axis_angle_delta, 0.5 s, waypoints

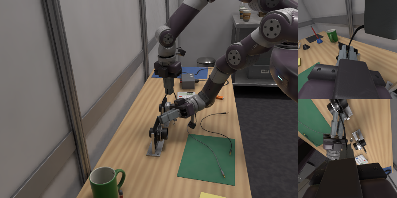R 527 -31 205, -3 -9 -100, 93 -38 1, 3. L 545 47 117, 73 67 -10, 62 -72 -33, 12. Base. Camera 397 925 632, 20 -88 -43, -98 -20 -5

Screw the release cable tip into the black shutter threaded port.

right position: 0.0 0.0 0.0; gripper: 0.0
left position: 0.1 0.0 0.0; rotation: 0.01 0.41 -0.91 5.2; gripper: 0.0
base: 0.0 0.0 0.0
